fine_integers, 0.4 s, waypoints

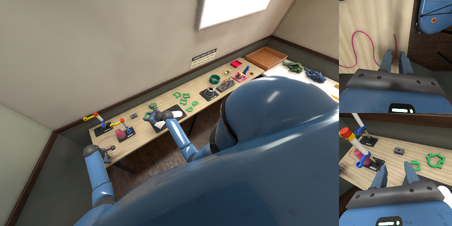R 573 -152 159, 71 41 -57, 50 -87 0, 47. L 488 231 12, 0 0 -100, -98 18 0, 24. Base. Camera 88 -40 895, 47 -31 -83, -56 -83 0
57259,-15234,15861,-25019,-6719,-13039,4725,48757,23087,1206,20066,-24154,51,2361,0,0,0

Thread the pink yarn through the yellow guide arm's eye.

57333,-15226,15813,-25024,-6719,-13029,4725,48709,23009,977,20046,-24149,62,0,-7,3,2
